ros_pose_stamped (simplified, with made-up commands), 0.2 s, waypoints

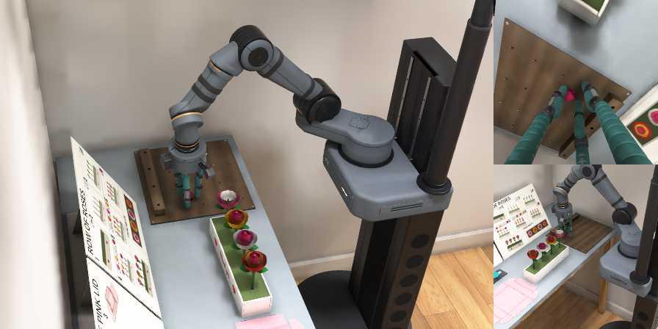R 538 -89 33, -3 -10 -99, 30 95 -11, 38. Base. Camera 821 1331 1332, -23 -74 -63, -96 27 5
pose: {position: {x: 0.5382, y: -0.0887, z: 0.0334}, orientation: {x: -0.154, y: -0.987, z: 0.054, w: 0.007}}
gripper: {position: 0.0378}
base: {forward: 0.0000, left: 0.0000, turn_left: 0.000}

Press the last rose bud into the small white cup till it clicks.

pose: {position: {x: 0.5381, y: -0.0907, z: 0.0214}, orientation: {x: -0.152, y: -0.987, z: 0.052, w: 0.007}}
base: {forward: 0.0000, left: 0.0001, turn_left: 0.000}
